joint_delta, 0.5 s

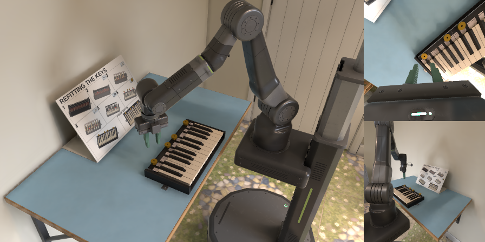R joints -50 36 85 0 59 86, 430 335 158, 0 0 -100, -59 -81 1, 31. Torso joints 456. Base. Camera -75 1109 1004, 35 -70 -63, -89 -45 1

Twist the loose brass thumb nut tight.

done
